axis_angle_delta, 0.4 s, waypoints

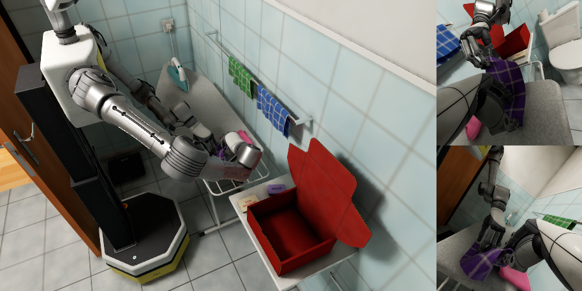R 510 -280 133, 1 47 -88, 1 88 47, 0, tips 18 44 133, 25 58 135, 6 60 134, -11 55 132. L 444 -175 49, 6 -8 -99, -56 82 -10, 39, tips 14 -23 134, 25 -78 135, 7 -78 136, -11 -79 132. Base. Camera 183 -1079 999, 24 67 -70, 92 -39 -6

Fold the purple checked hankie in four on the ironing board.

right position: 0.0 0.0 0.0; thumb: 0.2 1.6 -0.7; index: -0.2 -1.1 -0.4; middle: 0.0 -0.4 -0.2; ring: 0.0 0.0 0.0
left position: 0.2 -0.5 -0.6; rotation: 0.70 0.69 -0.18 0.1; gripper: 3.9; thumb: 0.0 0.0 0.0; index: 0.0 0.0 0.0; middle: 0.0 0.0 0.0; ring: 0.0 0.0 0.0
base: 0.0 0.0 0.0
